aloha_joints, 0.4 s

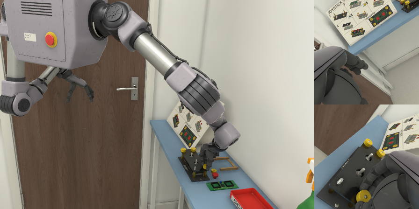R joints -32 58 92 97 -35 -66, 281 -507 865, 0 -1 -100, 77 63 0, 17, tips 16 32 124, 22 63 125, 5 63 125, -12 42 56, -28 40 51. L joints -17 -2 139 25 -94 -39, 320 189 1018, 0 0 -100, -70 72 0, 96, tips 15 12 123, 26 -105 124, 5 -106 125, -16 -106 122, -40 -102 103. Torso joints 615. Base. Camera -721 -684 1484, 87 37 -34, 41 -91 6
[-0.303, -0.029, 2.430, 0.430, -1.645, -0.675, 1.00, 0.015, 0.012, 0.123, 0.026, -0.105, 0.124, 0.005, -0.106, 0.125, -0.016, -0.106, 0.122, -0.040, -0.102, 0.103, -0.553, 1.016, 1.597, 1.688, -0.607, -1.152, 0.17, 0.016, 0.032, 0.124, 0.022, 0.063, 0.125, 0.005, 0.063, 0.125, -0.012, 0.042, 0.056, -0.028, 0.040, 0.051, 0.615, 0.000, 0.000, 0.000]

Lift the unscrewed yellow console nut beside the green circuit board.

[-0.302, -0.027, 2.430, 0.432, -1.645, -0.673, 1.00, 0.015, 0.012, 0.123, 0.026, -0.105, 0.124, 0.005, -0.106, 0.125, -0.016, -0.106, 0.122, -0.040, -0.102, 0.103, -0.223, 0.901, 1.361, 1.627, -1.282, -1.777, 0.02, 0.017, 0.050, 0.118, 0.021, 0.053, 0.122, 0.005, 0.055, 0.122, -0.012, 0.042, 0.056, -0.027, 0.039, 0.052, 0.615, 0.000, 0.000, 0.000]
